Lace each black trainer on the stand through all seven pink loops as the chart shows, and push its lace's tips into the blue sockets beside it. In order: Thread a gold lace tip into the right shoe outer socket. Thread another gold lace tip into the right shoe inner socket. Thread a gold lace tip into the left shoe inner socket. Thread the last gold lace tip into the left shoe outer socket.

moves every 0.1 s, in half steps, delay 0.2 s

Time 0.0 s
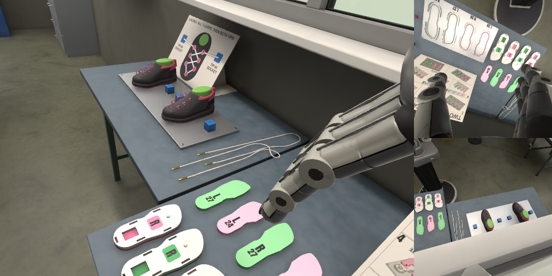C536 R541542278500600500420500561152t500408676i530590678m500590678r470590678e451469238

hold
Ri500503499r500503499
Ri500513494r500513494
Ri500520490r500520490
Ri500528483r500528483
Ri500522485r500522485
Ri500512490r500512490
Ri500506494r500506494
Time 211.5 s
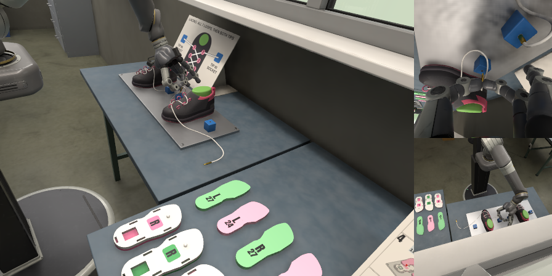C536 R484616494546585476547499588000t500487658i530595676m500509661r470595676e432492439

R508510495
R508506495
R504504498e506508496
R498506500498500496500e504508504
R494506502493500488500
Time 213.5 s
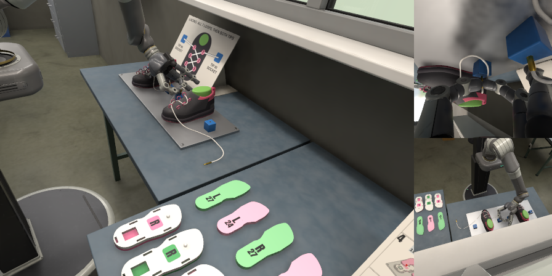C536 R484619494565568466547500588000t500487658i530595676m500508661r470595676e431496456

R500506500
R500508500t500508495m500488492
R500510500t500509495m500485491
R500512498t500510494m500483489
R500512498t500511493m500481487
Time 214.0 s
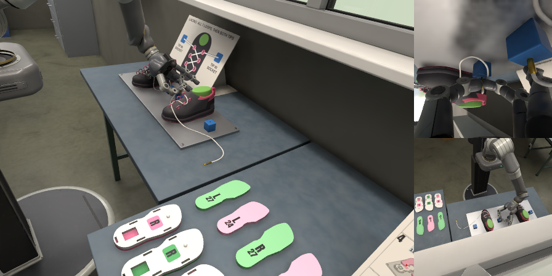C536 R484620494565568466547499588000t500487658i530594677m500509661r470595676e431497456

R500512500t500512493m500479486
R500512500m500478485
Rt500512493
hold
hold
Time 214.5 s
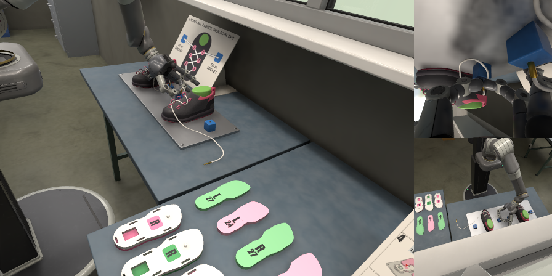C536 R484621494565568466547499588000t500488657i530594677m500509661r470595676e432497456

hold
hold
hold
hold
hold
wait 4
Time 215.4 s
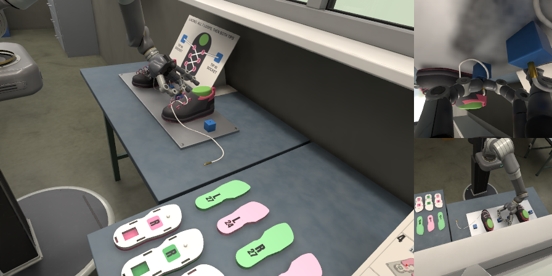C536 R484621494565568466547499588000t500488657i530594677m500509661r470595676e432497456

hold
hold
hold
R500512498
hold
hold
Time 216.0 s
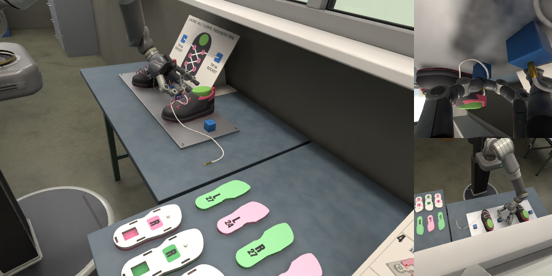C536 R484621494565568466547499588000t500488657i530594677m500509661r470595676e432497456

hold
R498512496
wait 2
Rt500511494m500480487
R500512498t500509495m500482488
Rm500483489
Rt500508496m500484490
Rm500485490
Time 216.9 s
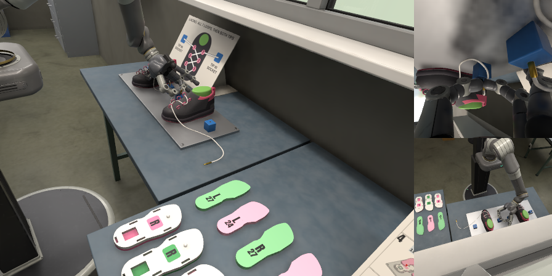C536 R484621494565568466547499588000t500488657i530594677m500509661r470595676e431497456

Rm500485491
Rt500507496m500486491
hold
Rt500507497
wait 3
R500510498t500506497i500503498m500488492r500502499
R500508498t500501499i500515492m500496496r500514492
R500506498t500495500i500522488m500505498r500520488
R500504498t500493501i500521487m500508499r500521487
Rt500493501i500516489m500509500r500519486
R500500498i500506495m500508502r500511491
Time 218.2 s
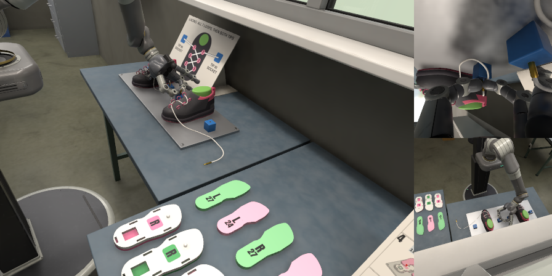C536 R484621494565568466547499588003t500485657i530615665m500511658r470613666e431497456

R500496498t500497501m500506502r500507494e504500494
R502492500i500505496m500504502
R502490500t500500501i500505496m500501501r500501499
R500490502m500498500
R500494502t500501500i500502498
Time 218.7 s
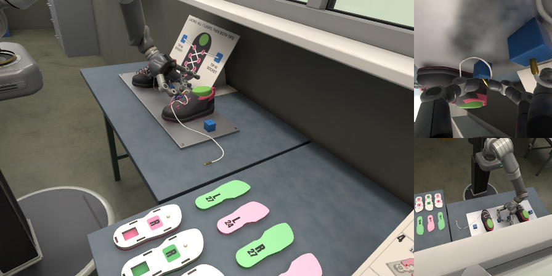C536 R484619494565568466547499588016t500480658i530622659m500520661r470625656e431496455

Ri500502498
hold
Ri500503497
hold
hold
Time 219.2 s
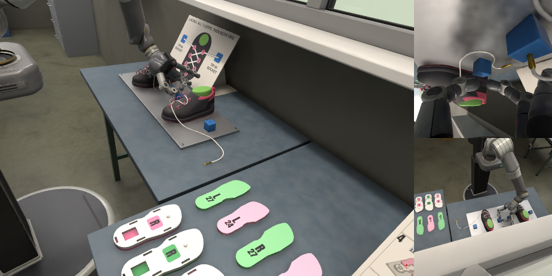C536 R484619494565568466547500588013t500481658i530622659m500517660r470624657e431496455

Ri500504496
hold
hold
hold
hold
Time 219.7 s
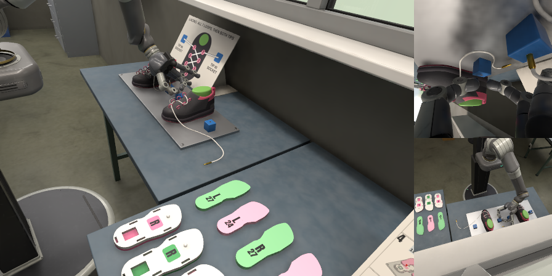C536 R484619494565568466547500588013t500481658i530622659m500517660r470624657e431496455

hold
hold
hold
hold
hold
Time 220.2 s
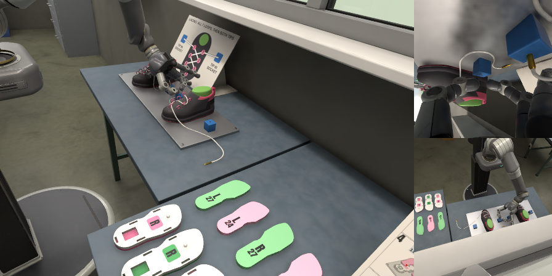C536 R484619494565568466547500588013t500481658i530622659m500517660r470624657e431496455

hold
hold
hold
hold
R502498500512506499500
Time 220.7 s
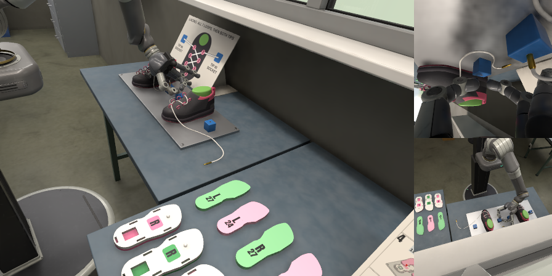C536 R484619494565568466547499588013t500481658i530622659m500517660r470624657e431496455

R504496500528516498500
R506492498548530499500
R508490497564542499500e497472430
R510488499571550505500e496474418
R512492501573554513500e498482414
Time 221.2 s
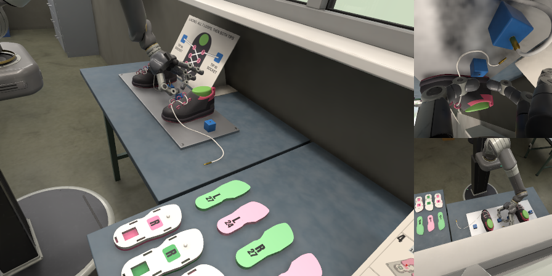C536 R485617495560577477565471571013t500481658i530622659m500517660r470624657e430491445

R519496509566552523500e506498411
R525502514559546534500e518520411
R529508520553538544500e532548410
R534512524552532548500e543576407
R531520520549524545500e545600405
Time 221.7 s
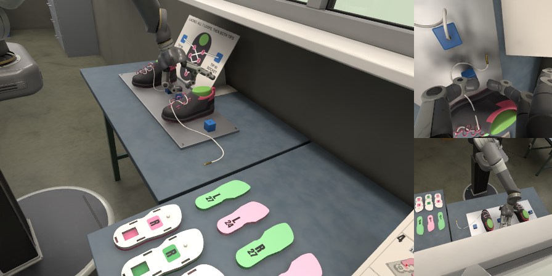C536 R490618498532595505594468511013t500481658i530622659m500517660r470624657e434494423

R527528514547516537500
R519526507540508523500
R512520501529502510500
hold
R502504500
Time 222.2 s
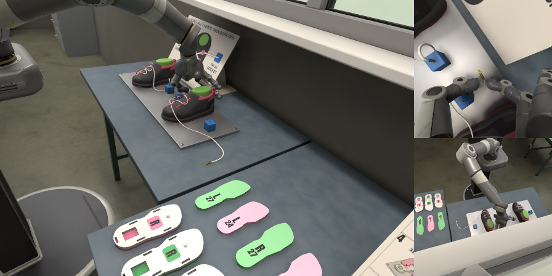C536 R495623502507592538599496491013t500481658i530622659m500517660r470624657e442517401

R500502502502500500500
hold
hold
R498508506498500502500
R497518510496502502500
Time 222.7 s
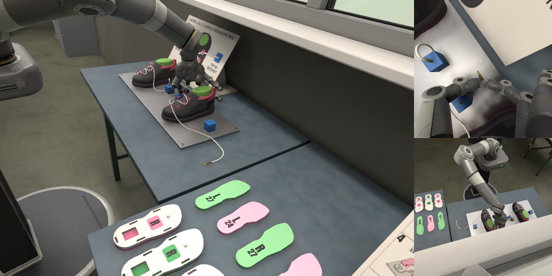C536 R496624502507591540599496491013t500481658i530622659m500517660r470624657e442519400

R499524508498500502500
R500522502502498500500
R502516498504498500500
R502510498504498498500
hold
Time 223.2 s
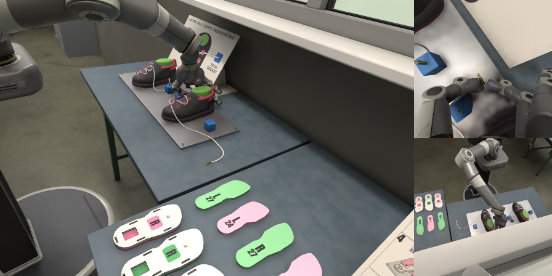C536 R496629504506592540600498491013t500481658i530622659m500517660r470624657e444523401

R500502498
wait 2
R500504498t500504501i500503497m500495500
hold
Rm500495500
Rt500503500i500503497m500495499
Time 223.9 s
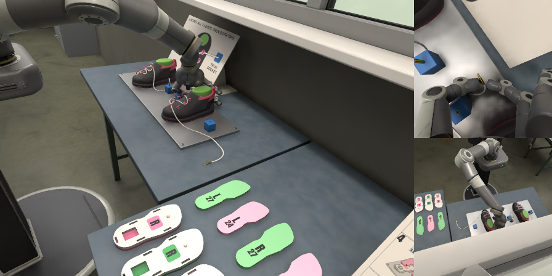C536 R495630504506591541600497492009t500483657i530622660m500515660r470624657e444523401

R502504500t500503501m500495500
Rt500503500m500495500
Rt500503500
Rt500499500m500499499
R502498500498500502500t500502499i500503498m500495497r500498502
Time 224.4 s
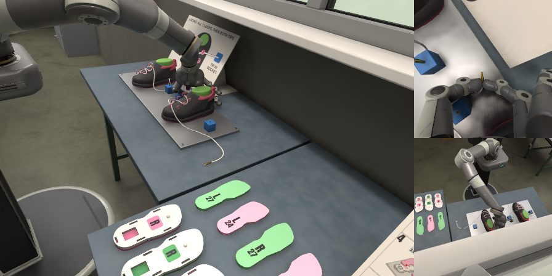C536 R496630504506591541600497492000t500487658i530621660m500509661r470624657e444523401

R502492500496502504500t500505497i500499501m500490494r500495504
R500478502488508505500t500506496i500494505m500489493r500493506
R498462504478514506500t500504498i500492506m500493496r500492506
R496450506468524506500t500504497i500491507m500492495r500492506
R496444504462530503500t500505496i500493505m500490494r500492506
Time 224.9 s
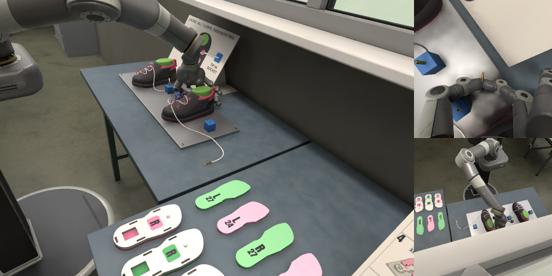C536 R496626504505594534599499487000t500487658i530619662m500509660r470619661e443517407

R496452504468524498500t500506496i500492505m500489493r500492505
R498466504478516498500t500507496m500488493r500492505
R500484500488508499500i500494504m500487492r500492505
Rt500508496i500494504r500492504
Rt500507496i500494503m500488493r500492504
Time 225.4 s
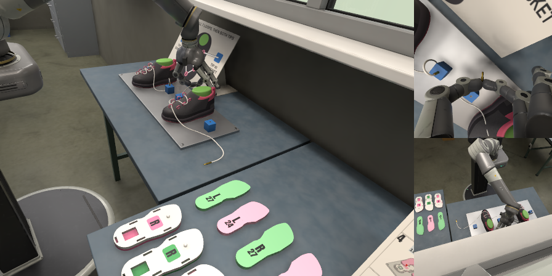C536 R495615504509599508594494468000t500487657i530606671m500508660r470607669e440503425

Rt500504498i500498501m500492496r500492504
R498500500498498500500i500499500m500493497
R490498497496490496500i500498501r500496503
R479496489491476491500r500497502
R463492481481456483500i500497501
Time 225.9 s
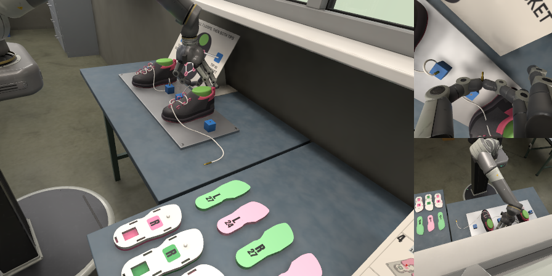C536 R495615504509599506595493469000t500487658i530601674m500508661r470597675e439502425

R446490476472442478500
R438488472466434478500i500498501m500492495
R435488467461432481500i500497501m500494496
R431492461459436483500m500493496
R426498453459442487500t500505497m500492494
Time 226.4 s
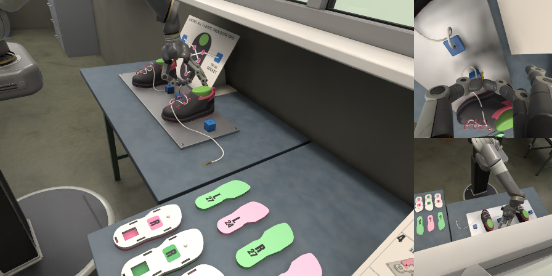C536 R482612497527596492594475522000t500487658i530598675m500508661r470594676e431489427

R426502443461450491500t500506497m500490494e469466512
R433504439463456493500t500506496m500489493e474472508
R469502452468464494500t500507496m500488492e487486511
R508498475472472496500t500508495m500487491e503504514
R550498502476478498500e519522517
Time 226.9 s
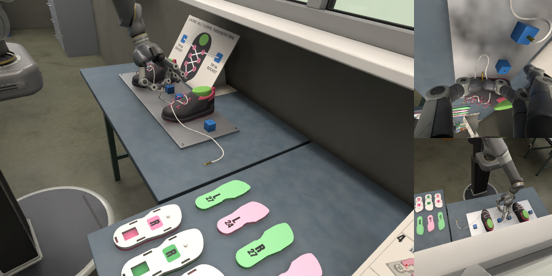C536 R464612482546586478566484573000t500487658i530595676m500508661r470594677e423480431

R576498523480482499500t500509495m500486491e532534522
R571502541484486499500e534540534
R554508552486488497500e531542542
R536512550490490499500
R525514538494494498500
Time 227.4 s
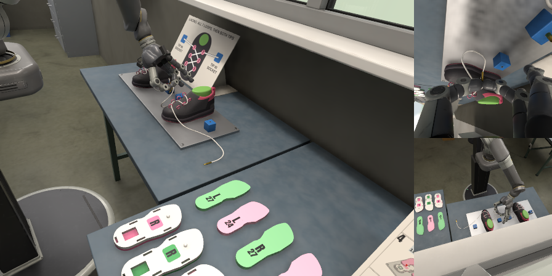C536 R479612487552580471550499586000t500487658i530595676m500508661r470594677e430489438

R516512521498496498500t500507496m500488493
R509510507i500499500m500489493
Rt500506497m500490494
Rt500504498m500493496
hold
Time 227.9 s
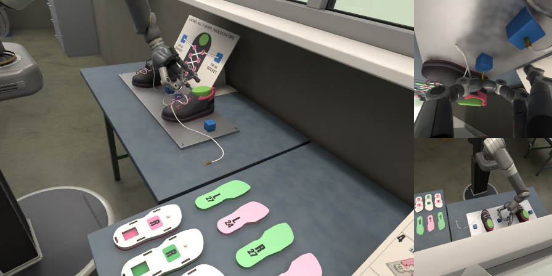C536 R484615493554578469546503589000t500487658i530594676m500508661r470594677e433494443

hold
Ri500501500
R502504500502500498500
R506508498504500498500
R508510495506500498500
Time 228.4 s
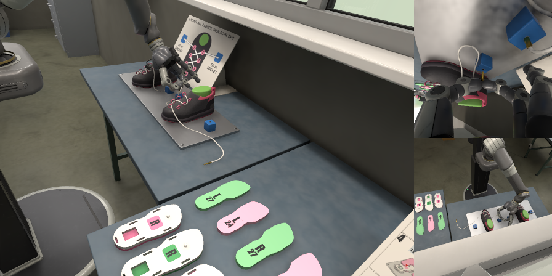C536 R485615494555578470546501589000t500487658i530595676m500508661r470594677e433494443

R508508495506502498500
R508506495
R508506495
R504506498500500498500
R498506502498500496500
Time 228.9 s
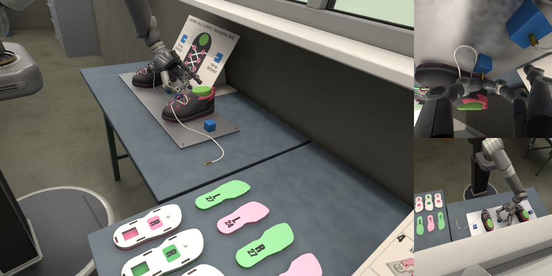C536 R487618492556578472547498588000t500487658i530595676m500508661r470594677e434495441

R490506505493498486500
R490504505488500477500
R486504507491500483500t500505497m500491495
R486504507t500506496m500490494
R490504503t500507496m500489493
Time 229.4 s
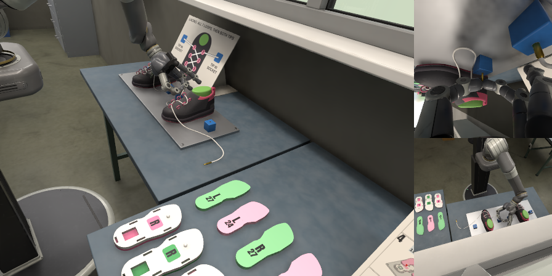C536 R485618493565569468546497589000t500487658i530595676m500508661r470594677e433497450

R492504503m500488493
Rm500489493
Rm500488493
Rm500489493
Rm500488493
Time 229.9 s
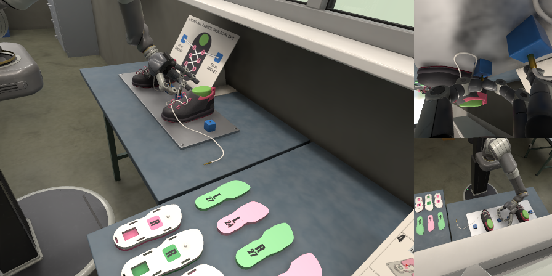C536 R484619494565569468546498589000t500487658i530595676m500508661r470594677e433497452

Rt500510494i500501500m500484490r500501499
Rt500513492m500480487
Rm500479486
R500502500i500499500
R500504500
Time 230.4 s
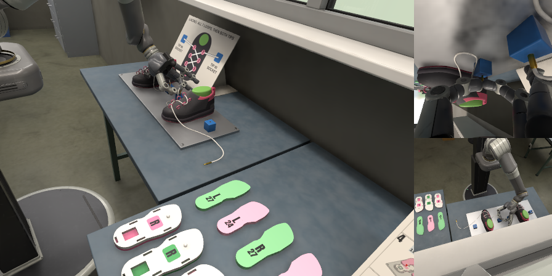C536 R484619494565569468546498589000t500487658i530596676m500508661r470595676e433497452

R500504500t500512492i500499500m500481487r500499501e506508498
R500506500t500513492m500480487
R500508500t500513491m500479485
R500508500
R500510500
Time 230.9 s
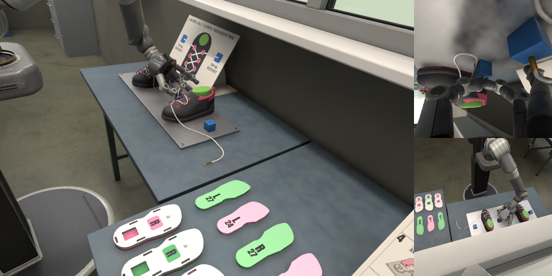C536 R484620494565568468546498589000t500487658i530594676m500508661r470595676e434498451

R500512500
R500510500
R500508500
hold
hold
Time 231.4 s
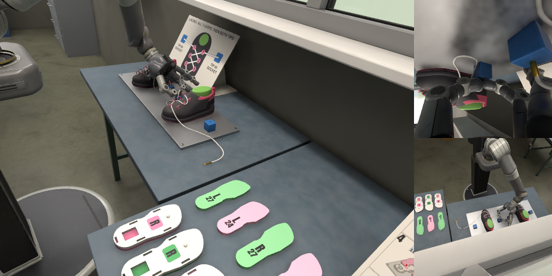C536 R484621494565568468546498589000t500487658i530594676m500508661r470594677e434499452

R500506500t500507496m500489493
R500504500t500500501m500499500
R500502500t500498500m500501500
R500500500t500497500m500503500
R498498500t500495500m500504500
R494496502t500492501i500509496m500508500r500509496
R488490505500496498500t500493500i500517491r500517491
R484484503502490498500t500498500i500517491r500521487
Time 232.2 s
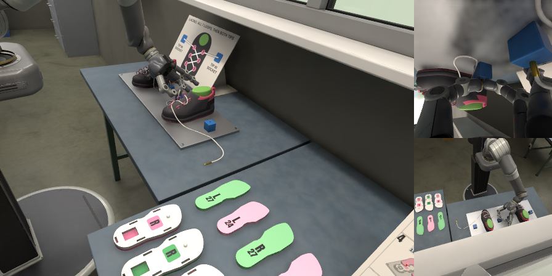C536 R483621494565569468546498589004t500484658i530595676m500511661r470595676e434498452

R483474491506478498500i500516489m500502499r500519486
R486464477510468497500i500514489r500514489e483452425
R489452463516466497500i500511491r500509493e465434404
R491444453522466498500i500508494e433412409
R492448450526476502500r500503498e422416415
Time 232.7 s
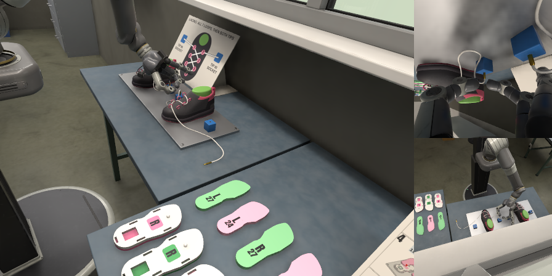C536 R479614492571568485529492595013t500481658i530619662m500517660r470621660e428487438

R496460448527492506500
R504466448529500508500
R506466447529504508500
R506468445531508510500
R510476447533512512500e450484423
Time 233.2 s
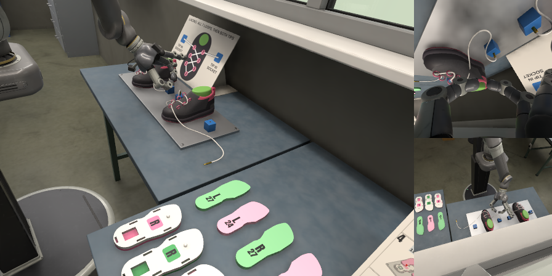C536 R479601478570571511517468593013t500481658i530625657m500517660r470625657e409470417

R516480445533516516500e456494421
R516482443535516518500e458500423
R518482441537518517500e462508418
R522486436539518519500
R525490434542518521500
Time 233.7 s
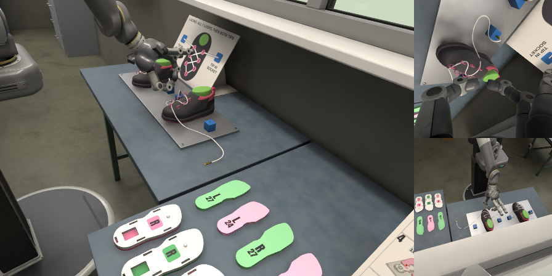C536 R481595463562574525535445576013t500481658i530624657m500517660r470625657e397468396

R525492432544518523500
R529500426544514525500
R536508417546510527500
R542514413542504525500
R546520413526488522500
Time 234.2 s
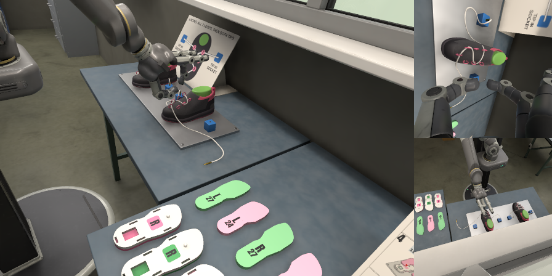C536 R488593445551573545559432543013t500481658i530624657m500517660r470625657e391477375

R548526416509474517500
R549532422493462513500
R547538426479452510500
R547544434469446510500
R548550442463446513500
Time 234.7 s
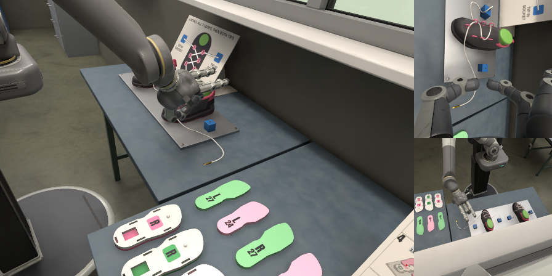C536 R500600421526574562561438549013t500481658i530624657m500517660r470625657e407489373

R547558451459448515500
R543562459459450515500
R540564469457454515500
R535564479457458515500
R525552490465466513500
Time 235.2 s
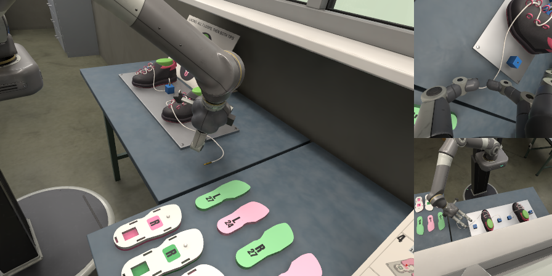C536 R511616405489593536532469589013t500481658i530624657m500517660r470625657e433509389

R518534495474478508500
R510518497486488503500
hold
hold
R500498502498500498500
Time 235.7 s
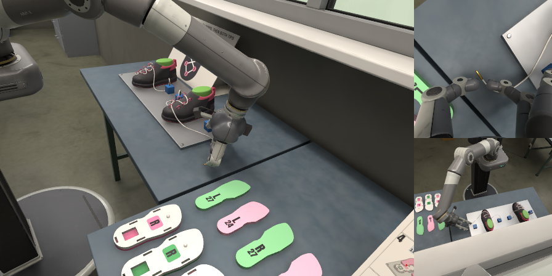C536 R516627402476596510512493599013t500481658i530624657m500517660r470625657e443520401

hold
hold
R498510500500498500500
R498520500500496500500
R498526500502496500500
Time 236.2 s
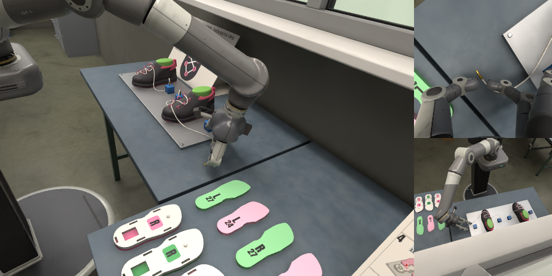C536 R516627402477597509512493599013t500481658i530624657m500517660r470625657e442519401

R498524500
R498518498500498500500
R500510500
hold
hold
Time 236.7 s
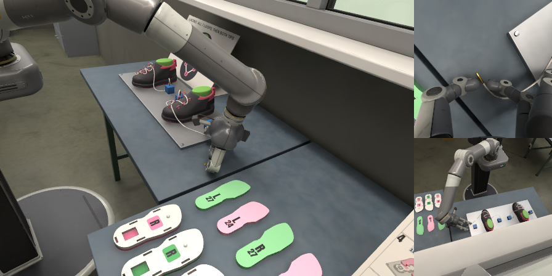C536 R515633402476597509509493599013t500481658i530624657m500517660r470625657e443522401

Rt500504500m500496500
R500504502m500495500
Rt500504500
Rt500503500m500495500
Rt500503500m500495500
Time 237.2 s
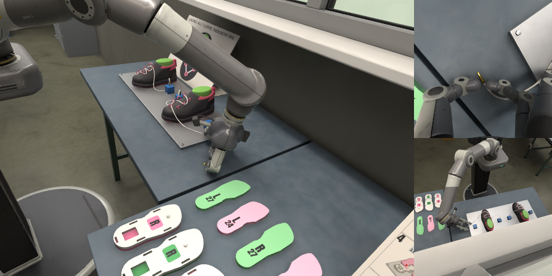C536 R516633402476597509509493599005t500485657i530624657m500513660r470625657e443523401

Rt500503501m500495500
Rt500503501m500496500
R500500500t500500499m500498499
R500498500500502500500t500502498i500497502m500494496r500497503
R500492500500506502500i500494505m500493496r500494505
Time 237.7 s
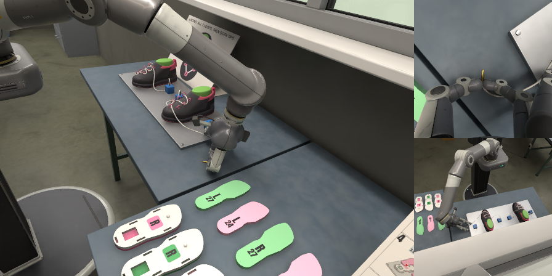C536 R516633402476597509509493599000t500487658i530624657m500509661r470625657e443523401

R498484500498512502500t500504498i500493506m500492496r500492507
R498480500496516502500i500492506m500493497r500492506
R494480506496524502500i500492506m500494497r500492506
R491486511496530502500t500503499i500492506m500495497r500492506
R492492507496520502500t500504498i500492505m500494496r500492505
